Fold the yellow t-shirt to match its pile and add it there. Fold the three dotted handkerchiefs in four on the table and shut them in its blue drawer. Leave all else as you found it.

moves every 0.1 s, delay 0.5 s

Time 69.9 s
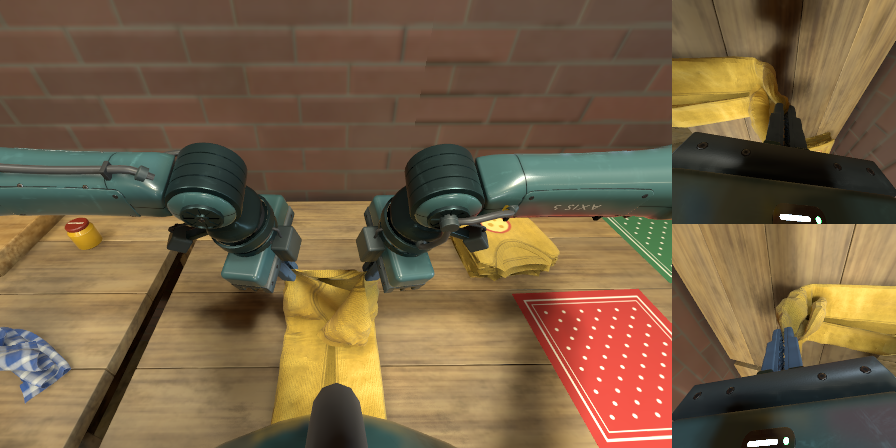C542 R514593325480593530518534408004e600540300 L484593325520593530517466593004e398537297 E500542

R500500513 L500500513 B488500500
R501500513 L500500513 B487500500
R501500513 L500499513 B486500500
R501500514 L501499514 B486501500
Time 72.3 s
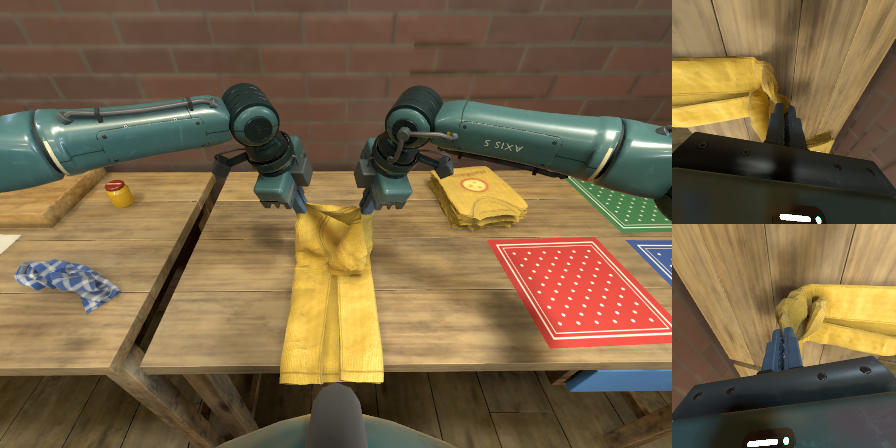C542 R515593364479593530518534408004e589541305 L485593364520593530517466593004e412539304 E500542

R500500515 L501500515 B486500500
R500500515 L500500515 B486500500
R501500514 L500500514 B486500500
R501500512 L500499513 B487501500
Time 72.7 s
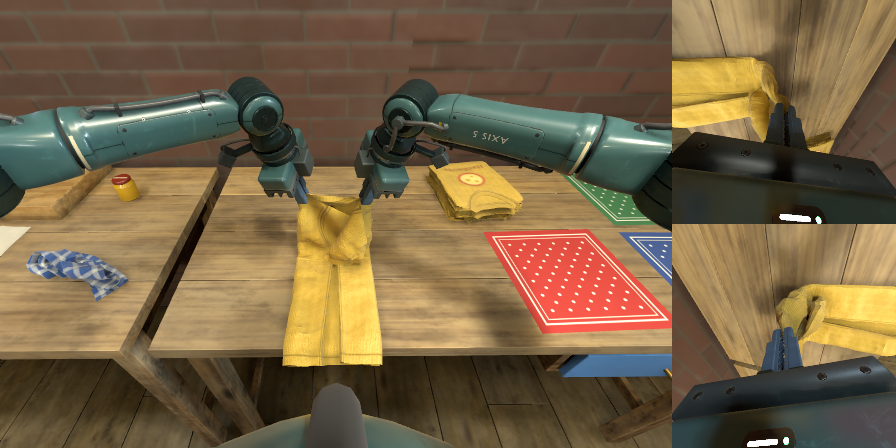C542 R515593371479593530518534408004e585542307 L485593371520593530517466593004e416540306 E500542

R500500512501500500500 L501499512e510496503 B487501500
R500500512 L500500512e510496503 B488500500
R501500512 L500500512e510501503 B489500500
R501500511 L500500511 B490500500
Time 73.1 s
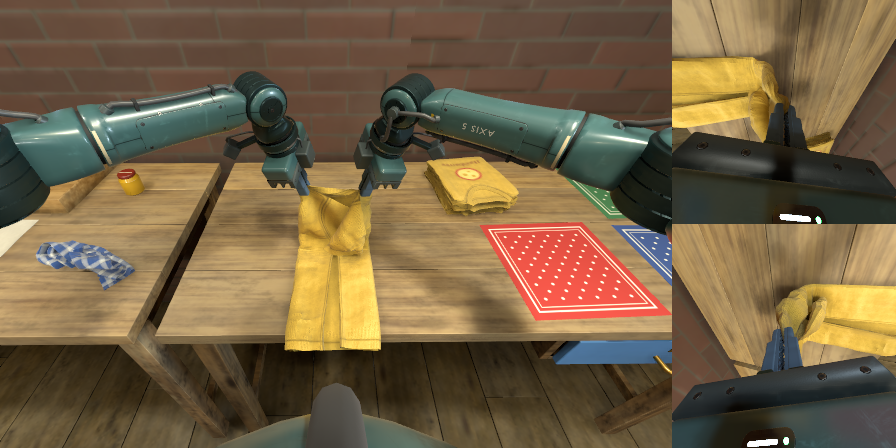C542 R515593377479593530518534408004e581543308 L485593378520593530517466593004e421541308 E500542

R500500510 L500500510 B490500500
R500500509 L500500509 B491500500
R500499508 L500500508501500500500 B492500500
R500500508 L500500508 B492500500
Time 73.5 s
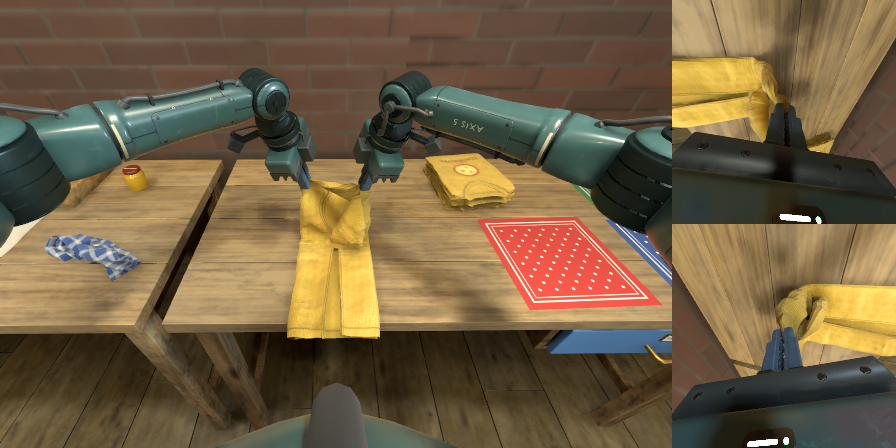C542 R516593383479593530518534408004e577543310 L485593383520593530517466593004e425540309 E500542

R500500507 L500500507 B493500500
R501500506 L500499505 B494501500
R500500505 L500500505 B495501500
R500500504 L500501505 B496500500
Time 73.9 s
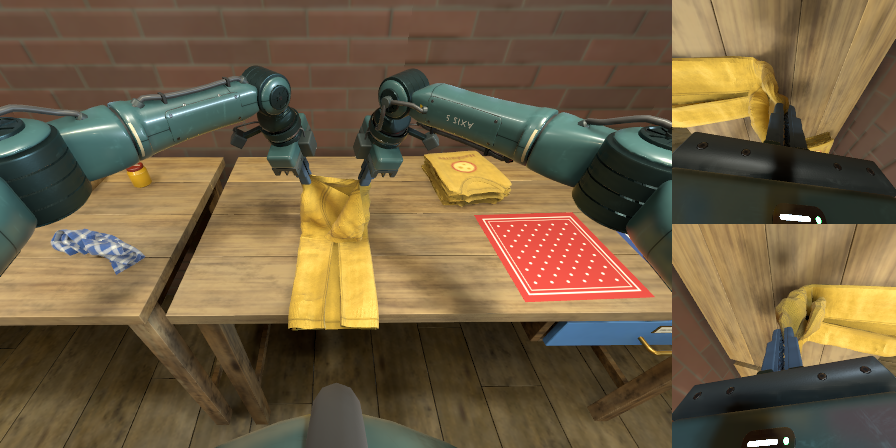C542 R516593387479593530518534408004e573544311 L485593387520593530517466593004e429542310 E500542

R501500503 L500500504 B497500500
R501500503 B498500500
L500500501
B499500500
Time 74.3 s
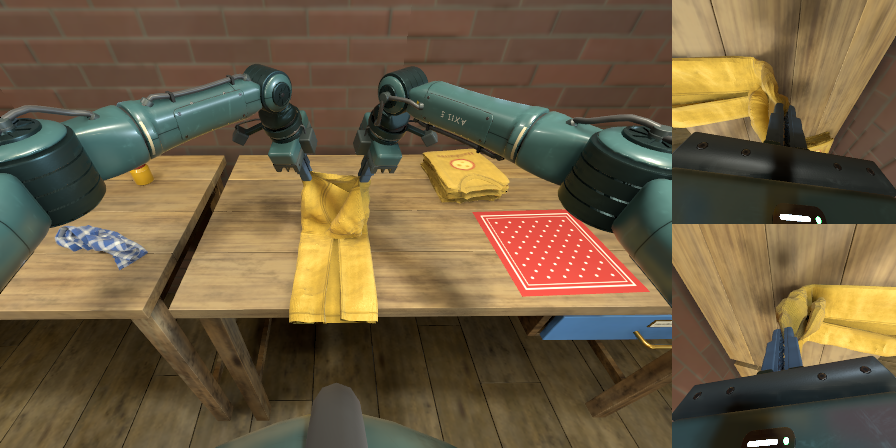C542 R516593390479593530518534408004e570544312 L485593390520593531517466592004e432542311 E500542

hold
hold
hold
hold
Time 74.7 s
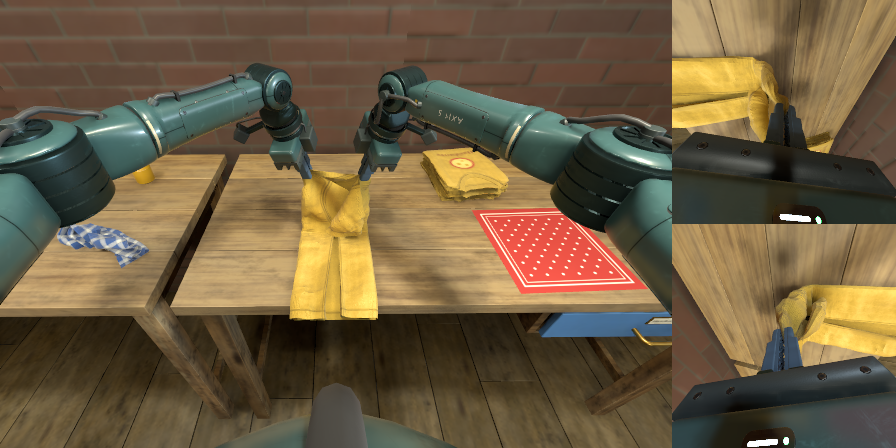C542 R516593391479593530518534408004e569544312 L485593391520593531517466592004e433542311 E500542

R500500500
hold
R500499500
Re500502500 L500499500e500502500
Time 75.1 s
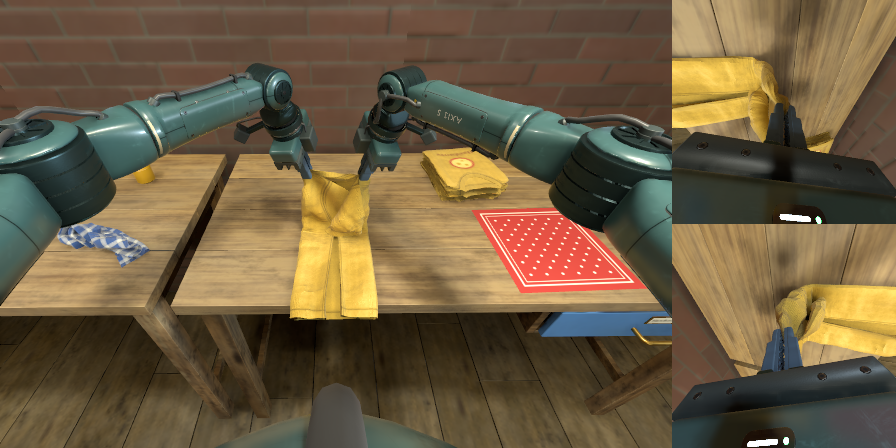C542 R516593391479593530518534408004e569544312 L485593391520593531517466592004e433542311 E500542

Re500505500 Le500504500
Re500506500 Le500506500
Re499506500 Le500506500
Re499507500 Le501507500
Re498508500 Le501508500
Re498509500 Le502509500
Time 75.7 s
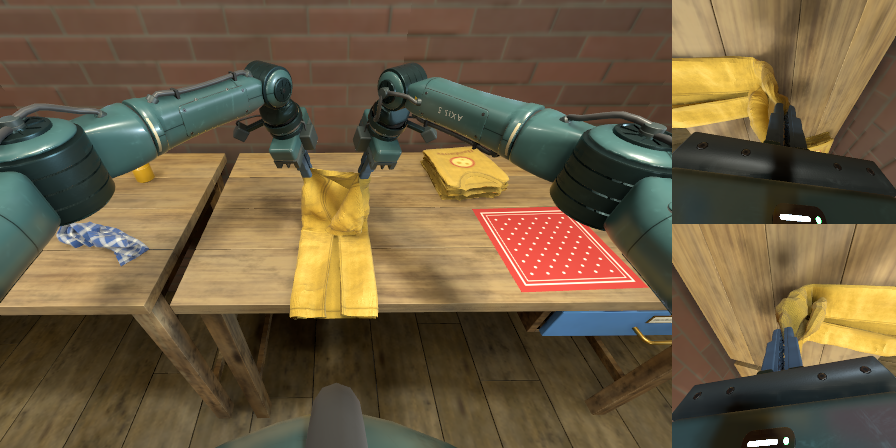C542 R516591391479593531518534408004e569542312 L485591391520593531517466592004e433541311 E500542

Re497510500 Le503510500
Re497510500 Le503511500
R500499501e496510500 Le504511500
Re495510499 Le504510499
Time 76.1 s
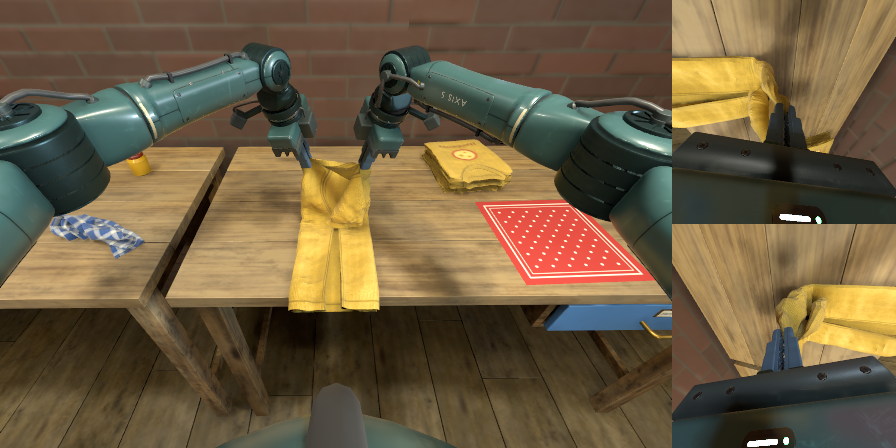C542 R516584391479593530518534408004e568539312 L485584391520593531517466592004e434537311 E500542

Re496511499 Le505510499
Re496510499 Le505510499
Re495509499 Le505510499
Re495508499 L500500501e505509499
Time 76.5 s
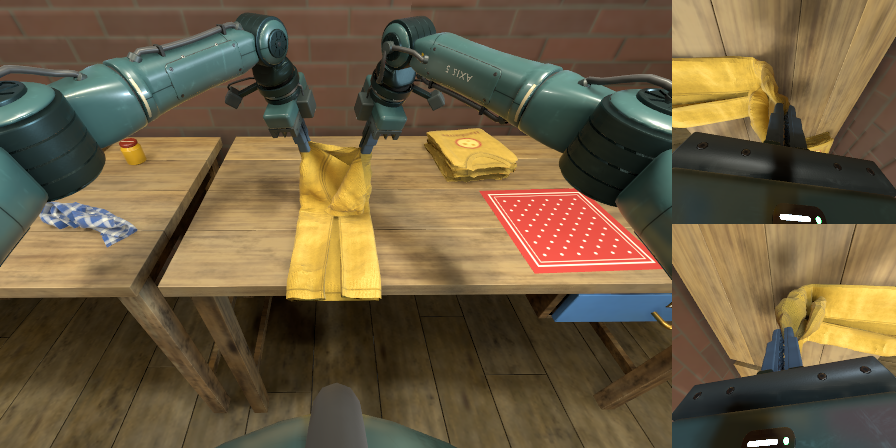C542 R516575391479593530518534408004e567535311 L485575391520593531517466592004e435533311 E500542

R500501500e495508499 Le505508499
Re495507499 L500500500e505507499
Le503506499
Re497505500 Le503505499
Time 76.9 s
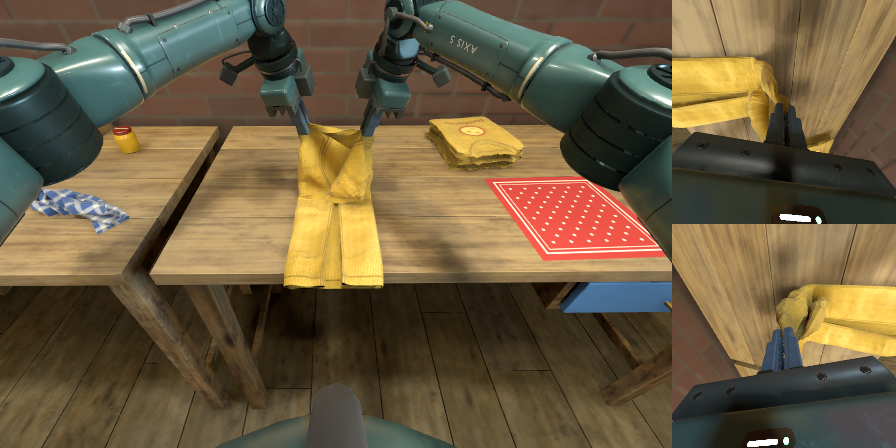C542 R516565391479593530518534408004e565529311 L485565391520593531517466593004e437528310 E500542

hold
hold
hold
hold
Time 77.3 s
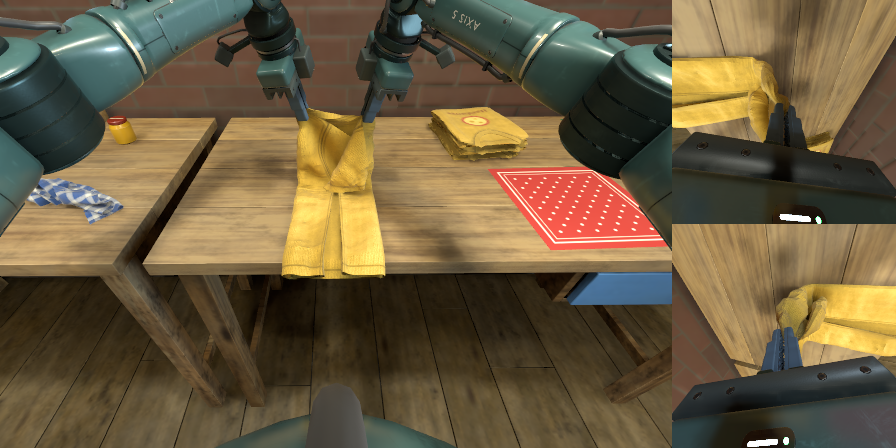C542 R516560391479593530518534408004e562527311 L485560391520593531517466593004e439526310 E500542

hold
R500497492502501500500 L499498492502500500500
R500494484503501501500 L499494483503499500500
R500493480503501501500 L499493479504499499500
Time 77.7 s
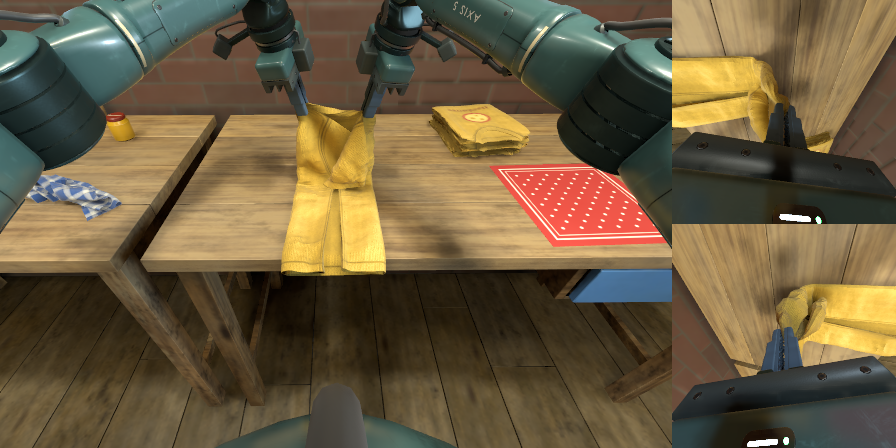C542 R516559391479593530518534408004e562526311 L485559391520593531517466592004e440525310 E500542

R500495480503501501500 L500496479503500499500
R500498480504501501500 L499498480503500499500
R501500480504501501500 L500499480504499499500
R500502480503501500500 L500502480504499499500
R499504480504501500500 L499505480504499500500
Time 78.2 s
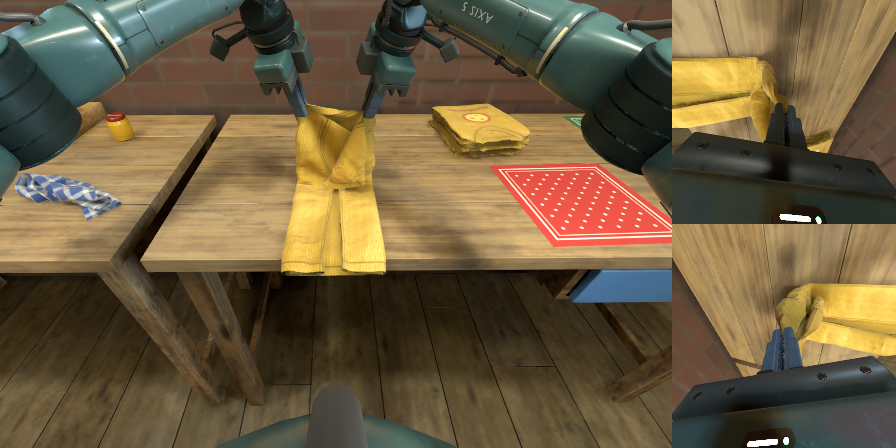C542 R516557387479592534516537409004e572526309 L485557387520592534516463591004e429524309 E500542

R499508480504501500500 L499508480504499500500
R500510480504501500500 L500510479504499500500e483500492
R500513480504501500500 L500513479504499500500e484500492
R500514480505501500500 L499514480504499500500
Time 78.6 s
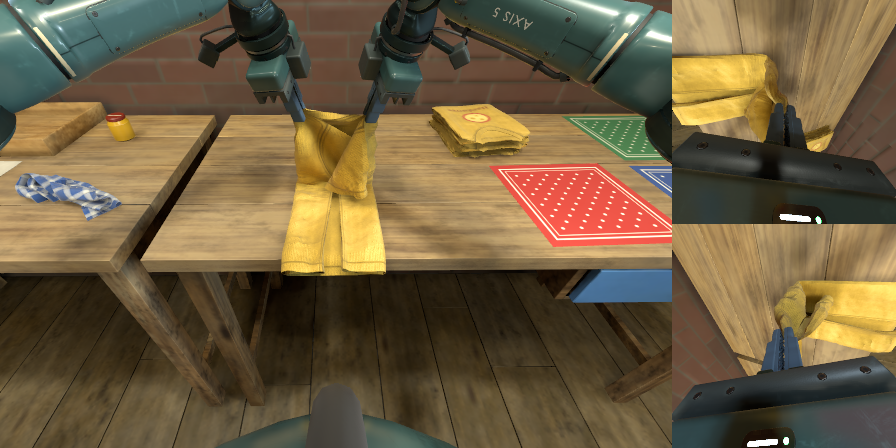C542 R516556377479589540514543411004e582526307 L485556377521589541514456589004e419525306 E500542

R500514481505501499500 L499514481504499500500
R499515482504501499500 L499515482504499501500
R499515483504501500500 L500515482505500501500
R500515483505500500500 L500515483506500500500
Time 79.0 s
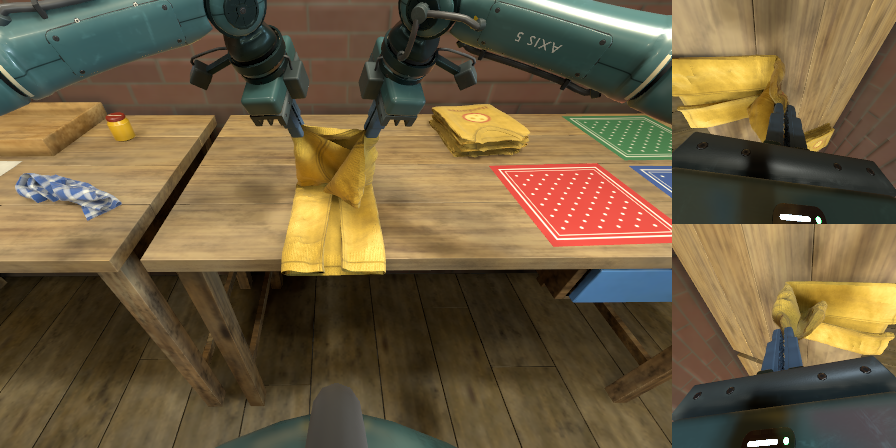C542 R516560368480586547512549414004e590527304 L485560367520586547512450586004e411524302 E500542

R500515483506500499500 L499516484506499500500
R499516483506501499500 L499516484505499501500
R500517484506501499500e505504498 L499517484505499501500
R500517485506501500500 L499518485506499501500
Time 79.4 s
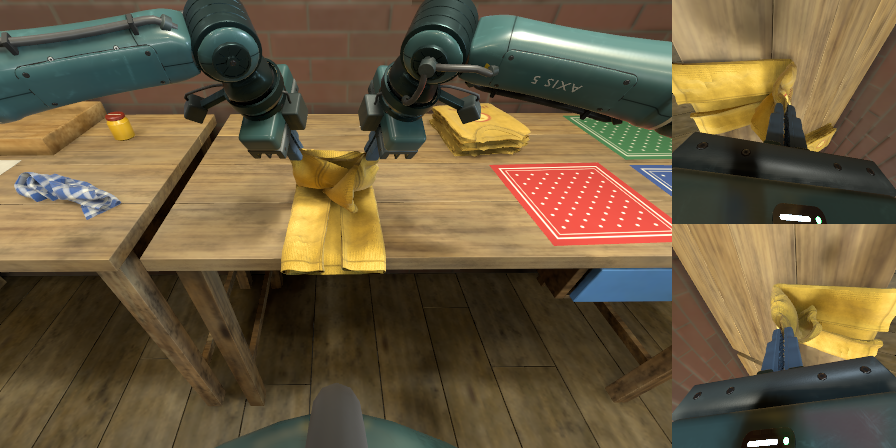C542 R515566360481583552511555417004e595529302 L485566360519583552512445583004e406527300 E500542

R499517486505501500500e504513500 L500517486506499500500
R500517486505501499500e500523502 L500517486505499500500
R500516487506501499500e501534502 L500515487505499501500
R500515488506500499500e500540500 L500515487505500501500e500506501
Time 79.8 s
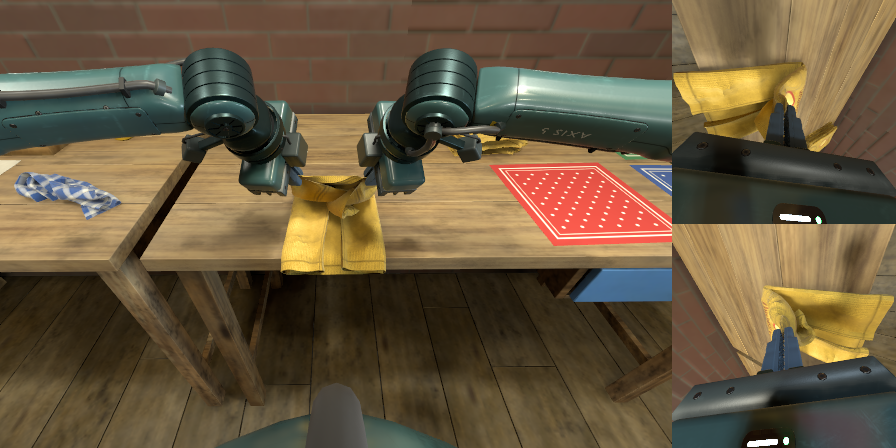C542 R515573353482578560511562422004e598532301 L485573353518578560511438578004e402530299 E500542

R500515489505500499500e500539498 L500515488506500500500e500507501
R500515489506501500500e499536496 L499515489506499500500
R500515489506501500500e498533495 L499515489505499501500
R500513490505501500500e498527495 L500513490505499501500
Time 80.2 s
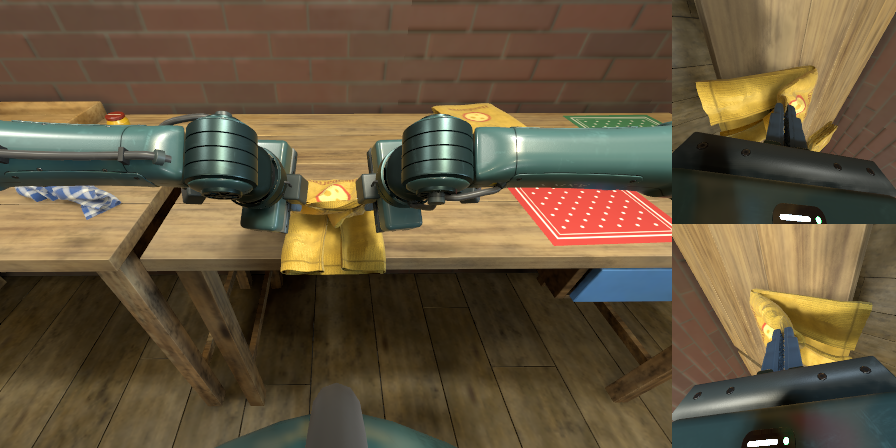C542 R515580347484573567511568428004e599541301 L485580347516573567510432572004e402534299 E500542

R500508494e498515497 L500509494
L500503499501500500500
L500500500
R500500500501500500500
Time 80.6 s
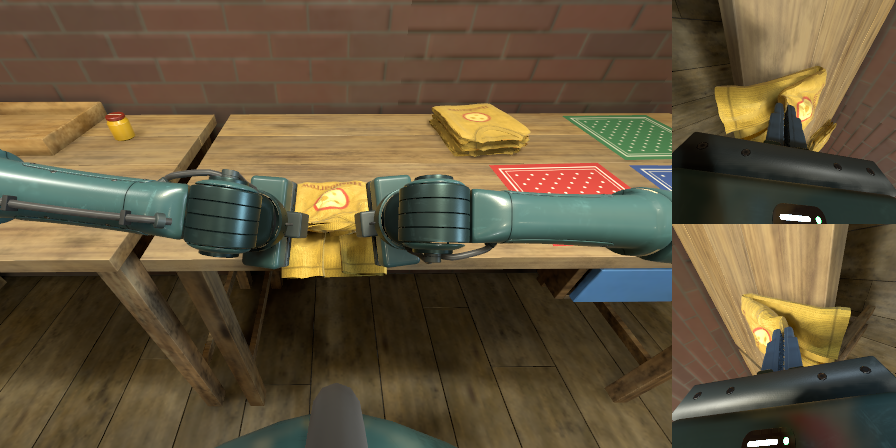C542 R515587341484567573510574434004e599558300 L484587341515567573510426566003e402538300 E500542

hold
R500500500 L500500500
hold
hold
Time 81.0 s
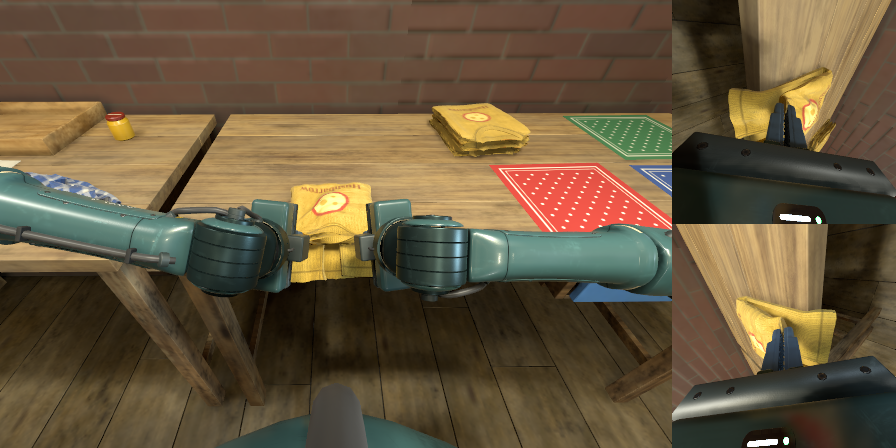C542 R515590339485565575510576436004e598562299 L484590339515564575510423563003e403540300 E500542

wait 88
R500500501 L500500501
R500500502500500499500 L500500503 B498500500
R500500504 L500500505 B496500500
R500500507 L500500506 B493500500
R501500509 L500500508 B491500500
R501500510 L500500510 B489500500
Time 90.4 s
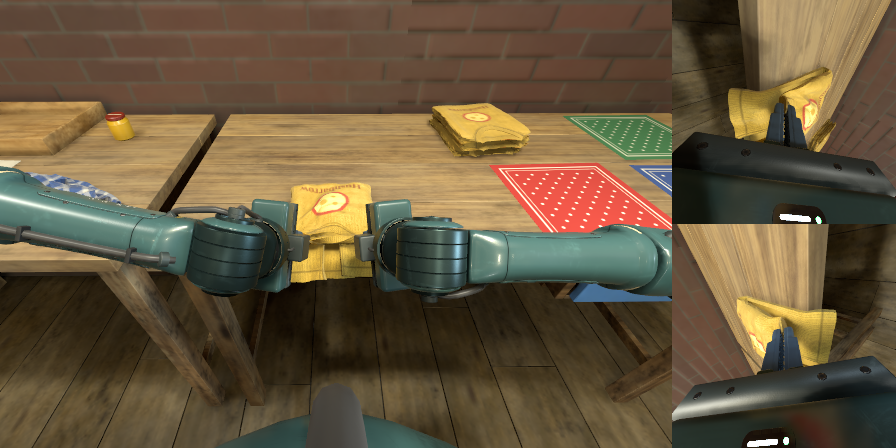C542 R515590340485564575510577437004e598562299 L485590339515564575511423563003e403540300 E500542

R500499512 L500500512 B488500501
R500500514 L501500513 B487500501
R500500514 L501500514 B486500500
R501500514 L501500515 B485500500
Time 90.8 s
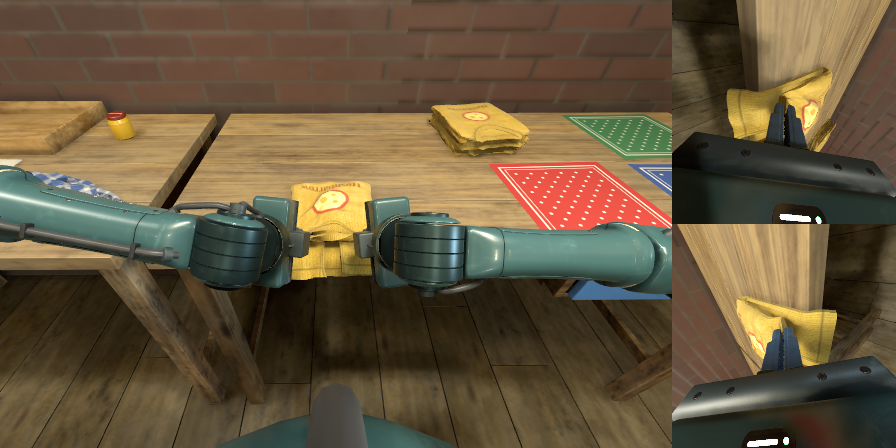C542 R515590342486564575511576436004e598562299 L485590342515564575511423563003e403540300 E500542

R501500515 L500500515 B485500500
R501500515e498495502 L500499515 B485500500
R500500514 L500499514 B485500500
R501500513 L501500513 B486501501
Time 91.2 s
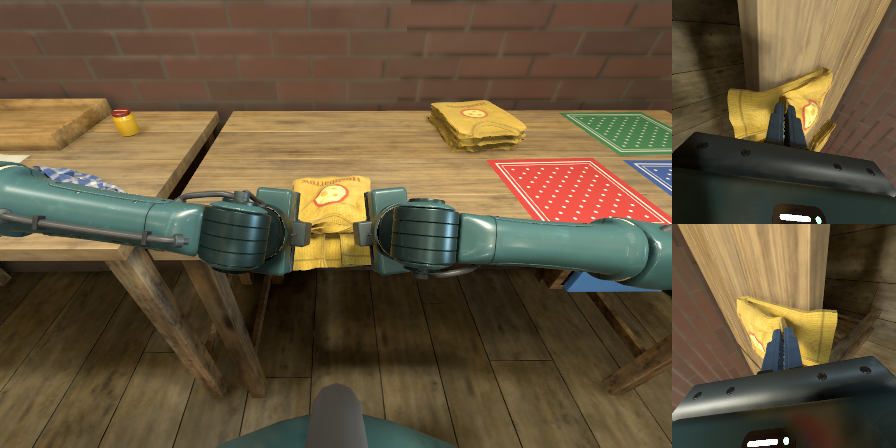C542 R515590348486564575511576436004e598561299 L485590348514564575511424564003e404540300 E500542

R501500512 L501500512 B488501501
R500500510 L500500511 B490500500
R500500509 L500500509 B491500500
R501500507 L500500507 B493500500
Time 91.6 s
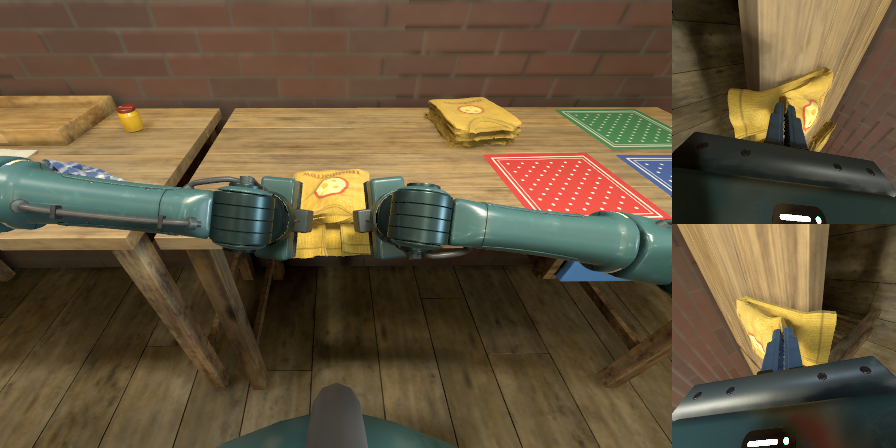C542 R516590354486564575510577437004e597560299 L485590354514564575511424564003e404540300 E500542

R500500504 L500500504 B495500500
R500500502 L500500502
L500500501
R500500501
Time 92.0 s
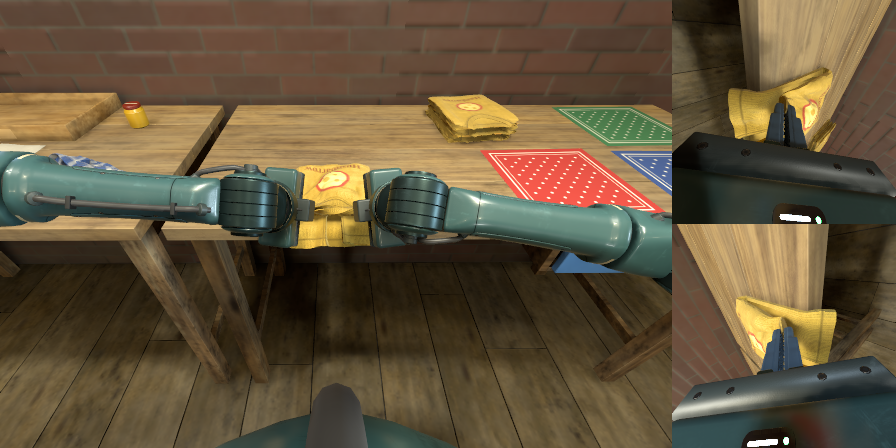C542 R516590360485564575510576436004e596560300 L485590360514564575511424564003e405540302 E500542

hold
hold
R500503495 L500503495501500500500
R500506491501500500500 L500506491
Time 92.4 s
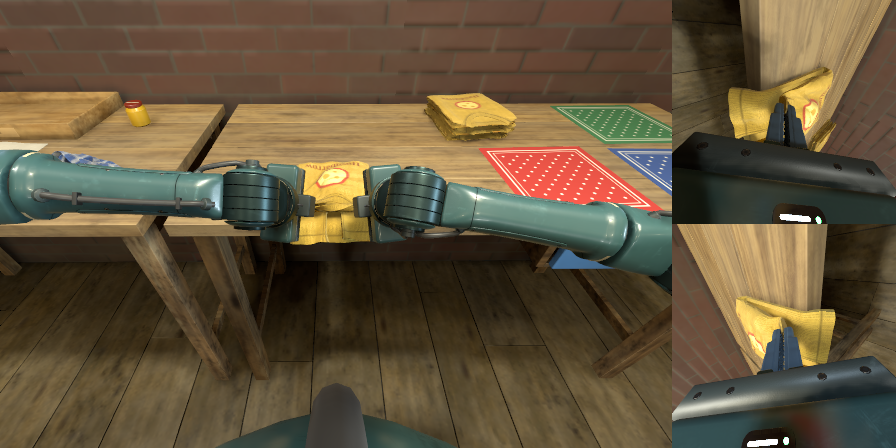C542 R516590361485564575511577436004e596560300 L485590361514564575511423563003e406540302 E500542

R501506490502500500500 L499506490502500500500
R501505491502500499500 L499505492
R500504494502501499500 L500504494502499500500
R500503497 L500502496
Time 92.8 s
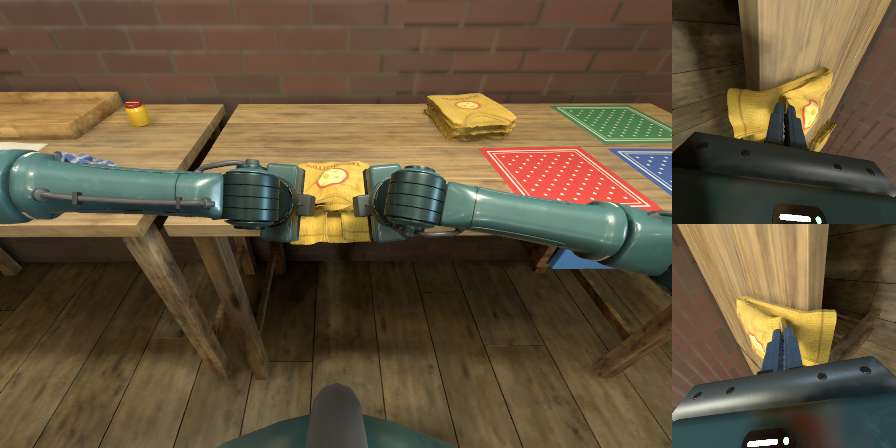C542 R516591360485564575511577437004e597560300 L485591360515564575511423563003e405541302 E500542

R500502498501500500500 L500501498501500501500
hold
hold
hold
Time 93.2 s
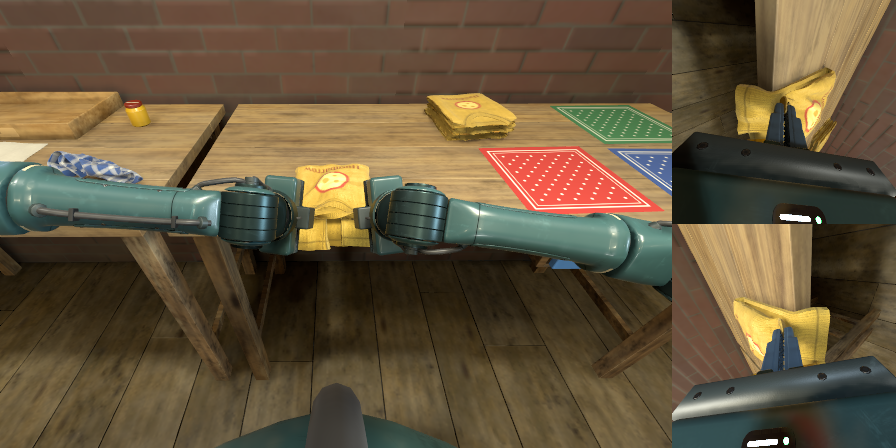C542 R516593356486562577511578439004e597563299 L485593356514562577510421561004e405543301 E500542

R500500500500500500510 L500500500500500500510
R500499500500500500506 L500500500500500500506
R500499500500500500512 L500499500500500500507
hold
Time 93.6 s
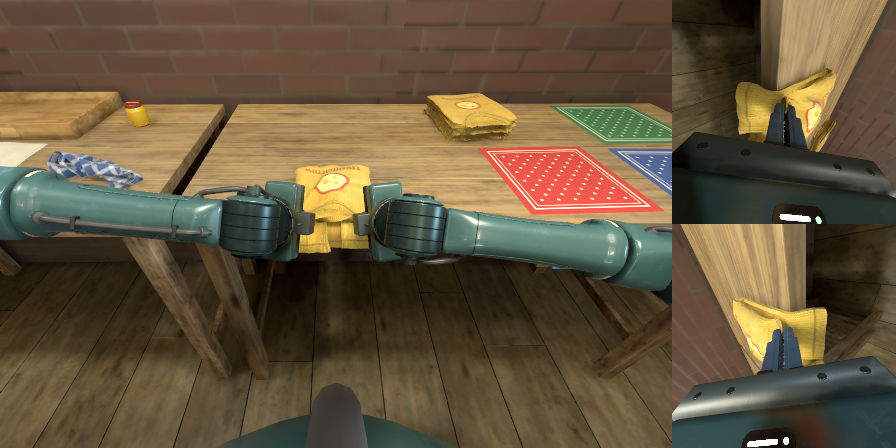C542 R516593356486561578511579440004e597563299 L485593356514561578511421560004e405543301 E500542

R500499500 L500499501
hold
L500499500
R500500498499500500500 L500500498499500500500
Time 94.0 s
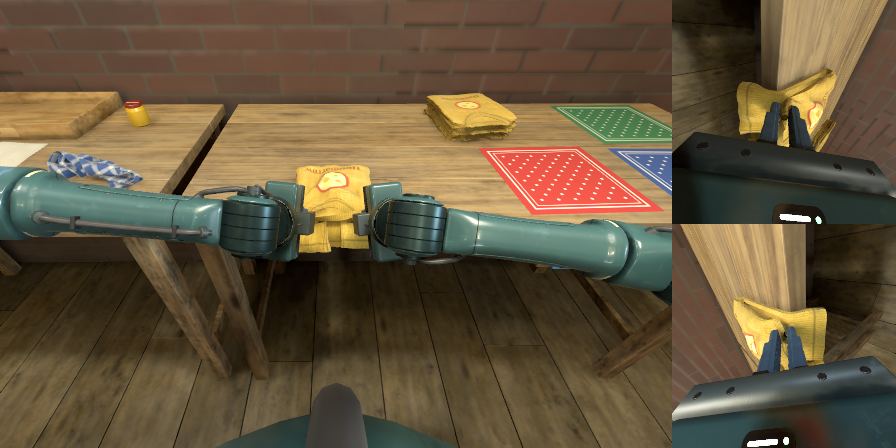C542 R516593356486561578511579440010e597563299 L485593356514561578511421560009e405543301 E500542

R500500496 L500500495
R500499493499500500500 L500499492499500500500
R501499490 L500499490499500500500
R500500487499500499500 L500500488499500500500
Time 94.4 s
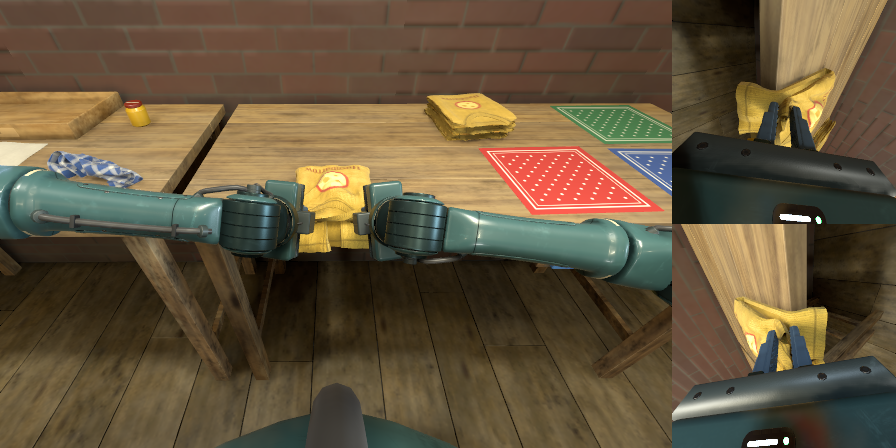C542 R516593356486561578511579440018e597563299 L485593356514561578511421560018e405543301 E500542

R500500486e499497501 L500500486499500500500
R499500485499500500500 L500500485499500500500
R501499486498500500507 L499499486499500501507
R504496487 L495496487499501501500
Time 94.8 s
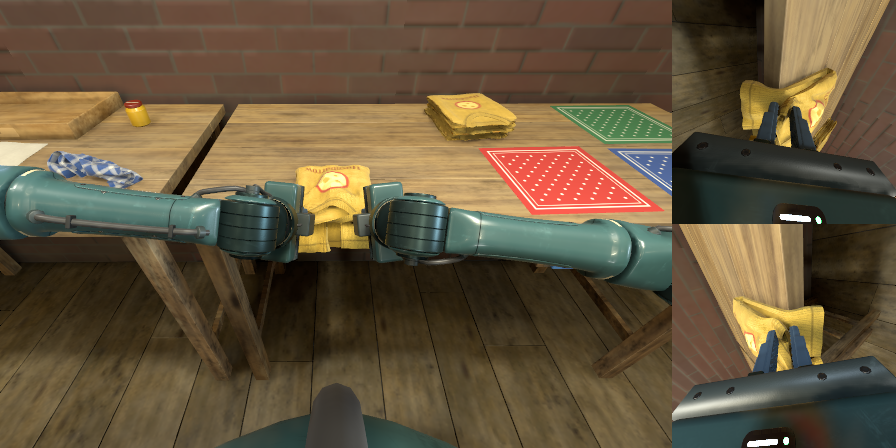C542 R516592353486562577511578438018e598563299 L485593353514563577511422562018e405542301 E500542

R509492487500499500512 L490492487499501500513
R516487487500498500500 L483487487500501500500e482489487
R523482487500498500507 L478483487500502500507
R528479487 L473479487
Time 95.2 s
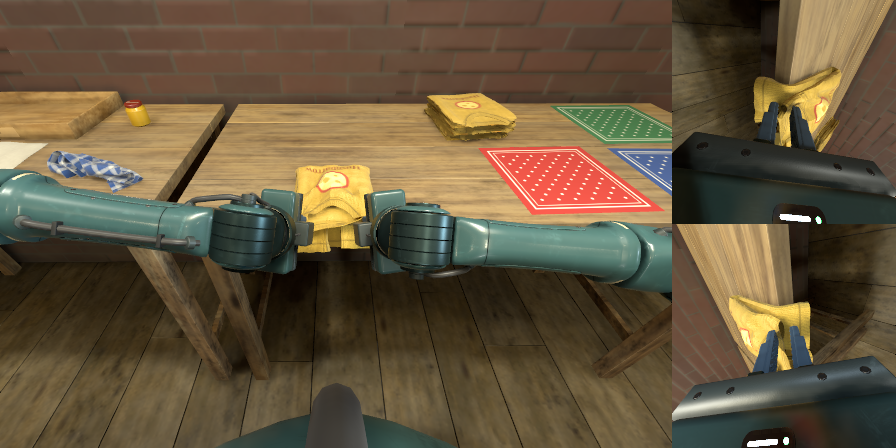C542 R516592346487564576511577437020e598562299 L485592346513564576511423563019e404542301 E500542

R528479488500499500500 L472478488500501500500
R518487492 L482487492
Re505493496
R500500501
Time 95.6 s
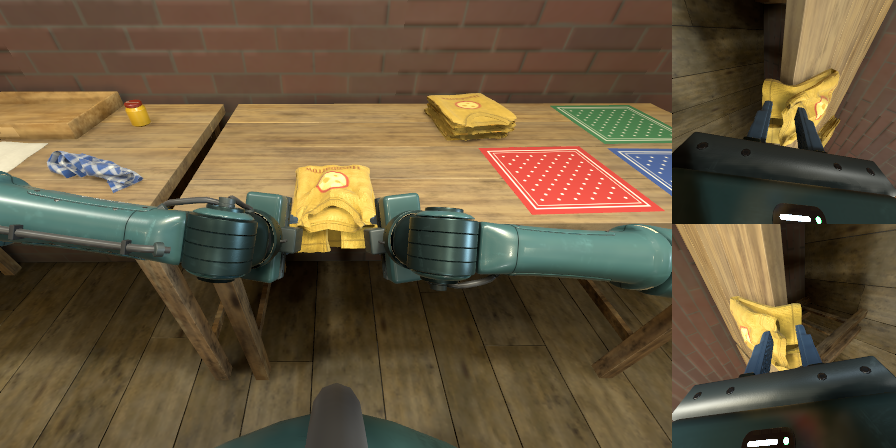C542 R522588341485564575512577437037e606559294 L479588341515564575513423563037e396538295 E500542

L500500501
hold
R499501499500499500500
R496503498498496500500 L500500500
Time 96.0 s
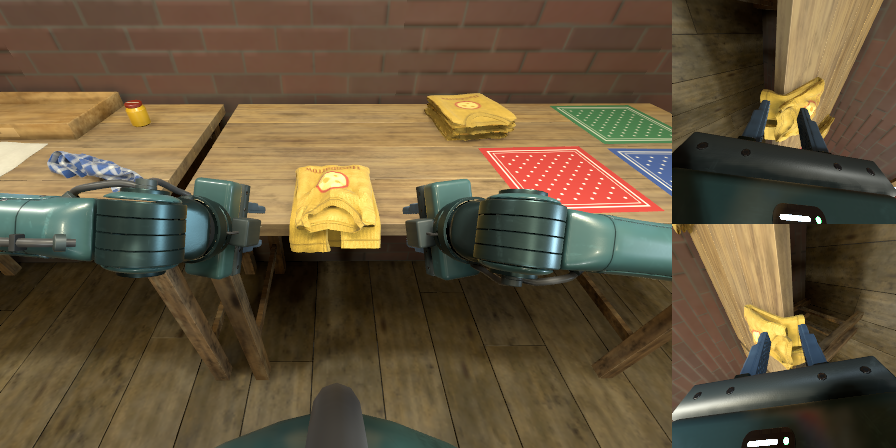C542 R531581337484564575513577437040e614555288 L470581337516564575513423563039e387536287 E500542

R491506495497493499500
R487508492496490499500
R482510487494486500500
R478511484494483501500
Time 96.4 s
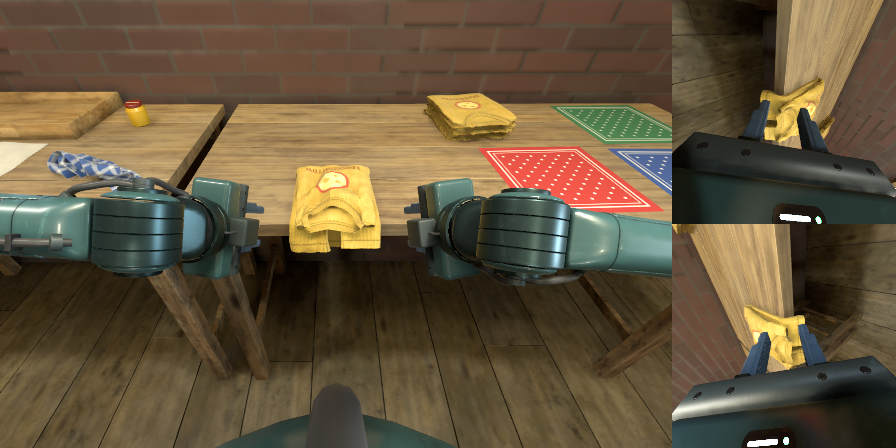C542 R531581337484564575514577437040e614555288 L470581337516564575513423563039e387536287 E500542

R474511480493480502500
R471509476493477503500
R468505473494475506500
R466501469494473509500e502501498
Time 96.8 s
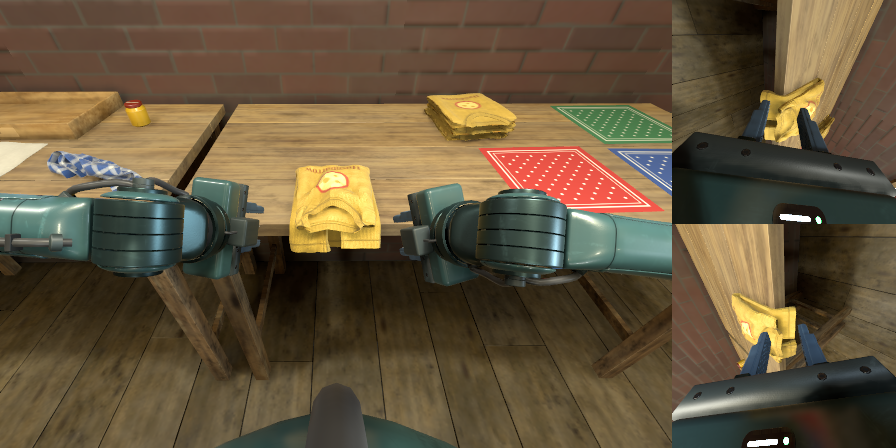C542 R525584333473569567524572435040e614555288 L470581337516564575513423563039e387536287 E500542

R466496467496473512500e501500498
R466489468498474516500e501501498
R467481469499476519500
R470472474501479523500
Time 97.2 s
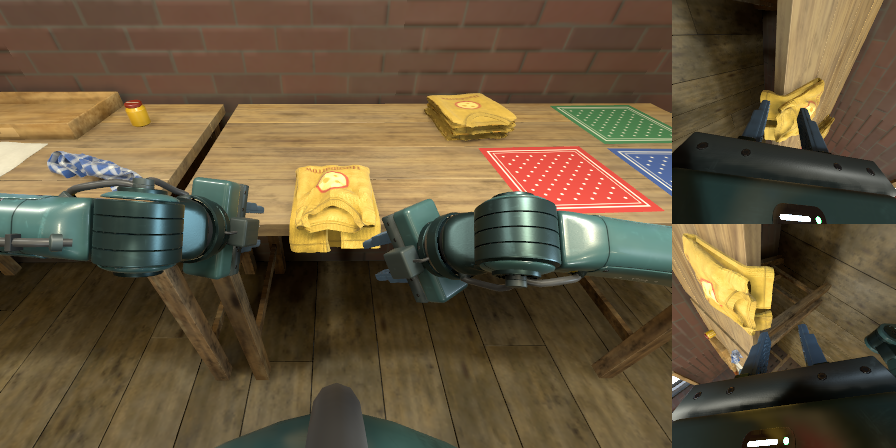C542 R512588323450573547543568440040e614557288 L470581337516564575513423563039e387536287 E500542

R473464480503483526500e502506497
R478459488504489528500e501502498
R484456498506496530500e501504497
R491457508507502529500e501506497
